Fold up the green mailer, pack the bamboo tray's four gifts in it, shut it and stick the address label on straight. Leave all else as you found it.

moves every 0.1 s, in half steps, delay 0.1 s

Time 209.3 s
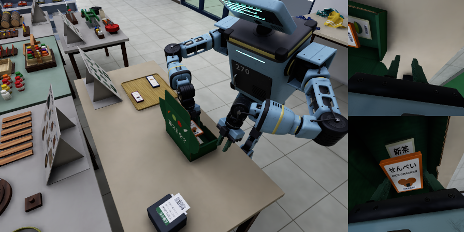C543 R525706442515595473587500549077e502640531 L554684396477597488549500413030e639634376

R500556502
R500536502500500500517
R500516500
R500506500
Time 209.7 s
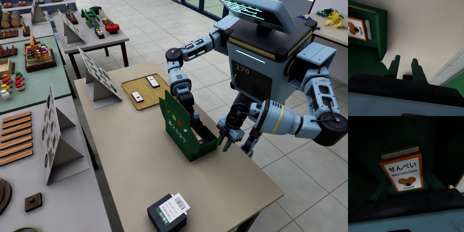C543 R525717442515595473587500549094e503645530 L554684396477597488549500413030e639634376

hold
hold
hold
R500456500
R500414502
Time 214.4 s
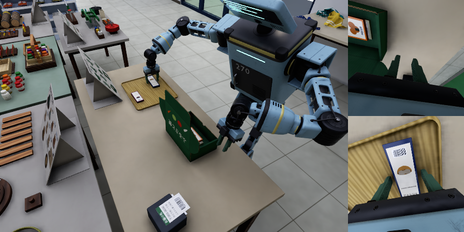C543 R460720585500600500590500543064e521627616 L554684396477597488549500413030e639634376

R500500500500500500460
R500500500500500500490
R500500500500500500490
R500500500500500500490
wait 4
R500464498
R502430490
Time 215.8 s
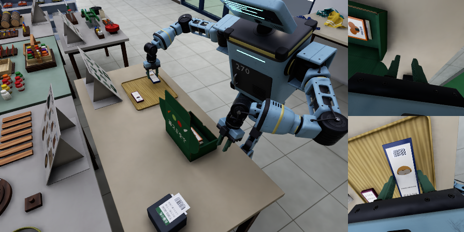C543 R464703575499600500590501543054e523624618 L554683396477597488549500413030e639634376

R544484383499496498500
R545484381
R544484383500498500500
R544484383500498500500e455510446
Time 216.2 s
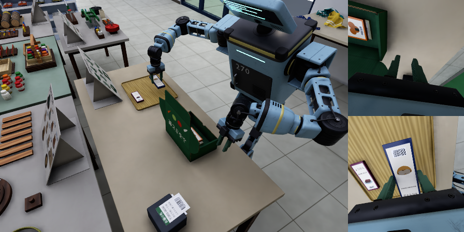C543 R474700550500600500589500545054e516627610 L554684396477597488549500413030e639634376

R545484381500496500500
R544482383
R544484383498498500500
R544484383498496500500
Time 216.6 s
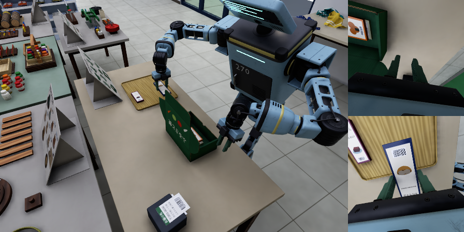C543 R484696524500600501588500547054e506630595 L554683396477597488549500413030e639634376

R545484381e459508402
R546486383500498500500
R548488384
R552492385498498500500
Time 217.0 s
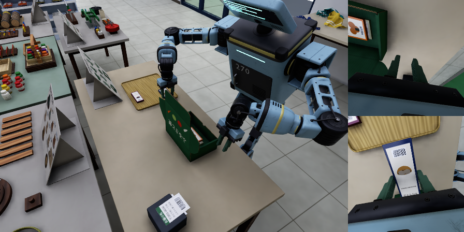C543 R494693498500600501587500548054e498632572 L554684396477597488549500413030e639634376

R555496388e489508391
R559500389e496506386
R559502391e505506384
R561502389
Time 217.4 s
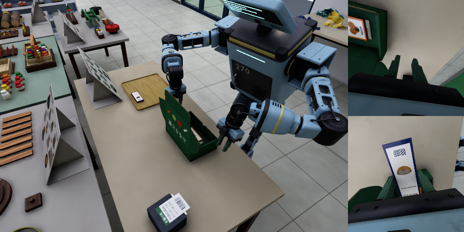C543 R507692473500600500587500549054e497634547 L554684396477597488549500413030e639634376

R561500389
R561504391
R554518402
R544528420
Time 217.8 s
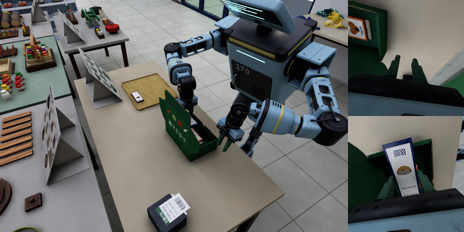C543 R519693452500600500587500549054e502636528 L554683396477597488549500413030e639634376

R523520456
R507506487
hold
hold
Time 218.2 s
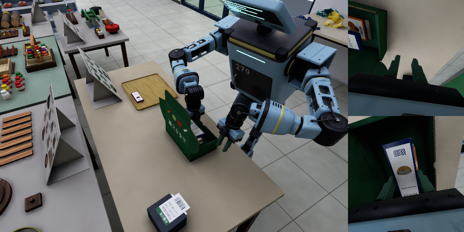C543 R525697441500600500587500549054e508639517 L554684396477597488549500413030e639634376

hold
hold
R500530500e504506499
R498558500
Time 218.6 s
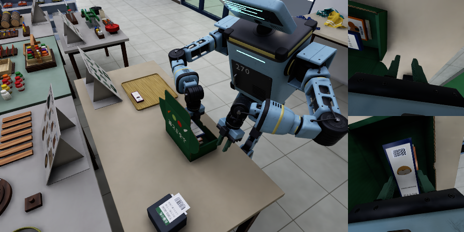C543 R525697441500600500587500549054e508639517 L554684396477597488549500413030e639634376

R500566500
R500560500
R500544500
R500530500500500500515
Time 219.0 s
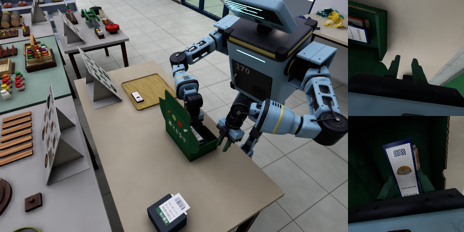C543 R525710441500600500587500549054e510644517 L554684396477597488549500413030e639633376

R500516502
hold
hold
hold
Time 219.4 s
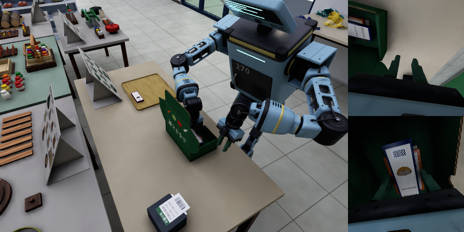C543 R525714442500600500587500549069e511646517 L554684396477597488549500413030e639633376

hold
R500456498
R498414501
R487404520e472448522
R474426547e465456545
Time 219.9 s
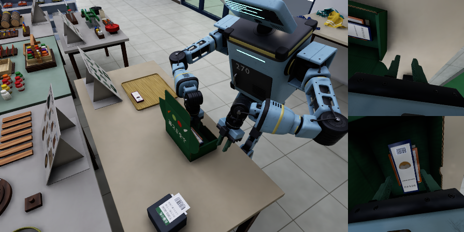C543 R524700443500600500587500549069e507639519 L554684396477597488549500413030e639634376

R457454578e461474577
R443482602e461488604
R438496613e467492615
R438500613e477492616
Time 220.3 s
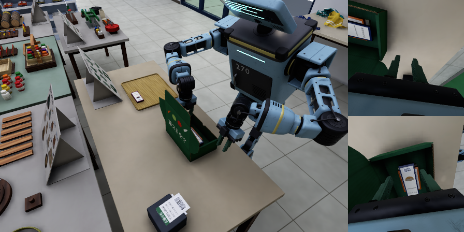C543 R513694463500600500587500549069e499635540 L554684396477597488549500413030e639634376

R436498612
R437500608
R430504605
R419506598
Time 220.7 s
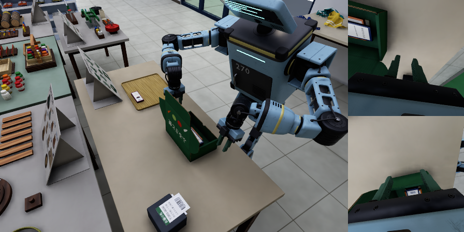C543 R498694487500600500587500549069e497634565 L554684396477597488549500413030e639634376

R410512592e512488581
R406516585e512490562
R403518582e513494550
R403518580502500500497
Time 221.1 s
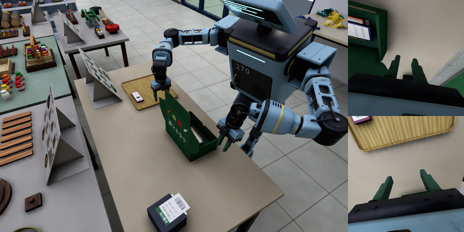C543 R477697506500600500587500549069e500632580 L554683396477597488549500413030e639634376

R403518582
R403520582
R403518580500502502500
R403518580
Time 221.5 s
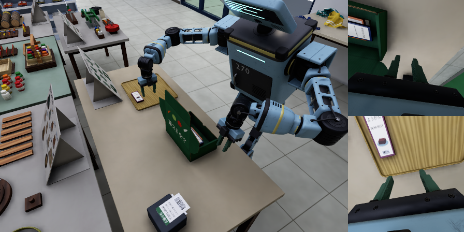C543 R456701524501600500587499549066e502633585 L554684396477597488549500413030e639633376

R401518581e495502488
R408516575e491502477
R444508544
R480502514
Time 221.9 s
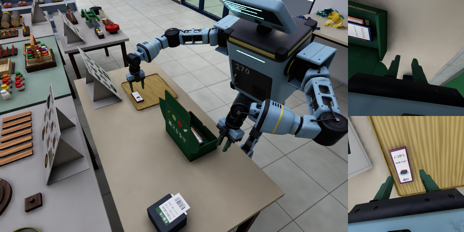C543 R438704539501600499588500548066e501634582 L554684396477597488549500413030e639634376

hold
hold
hold
hold
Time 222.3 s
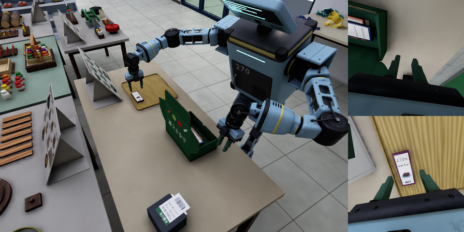C543 R438704539500600500588500548066e501634581 L554684396477597488549500413030e639634376

hold
R500500498
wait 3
R500540492
R499574487
R498572491
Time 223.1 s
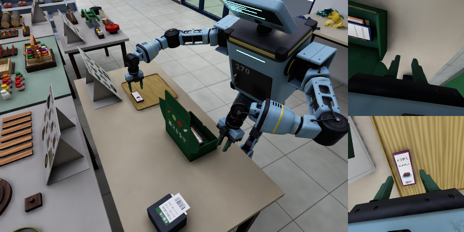C543 R438710537500600500587500549066e500637578 L554683396477597488549500413030e639634376

R497546497
R500522500500498500500
hold
hold
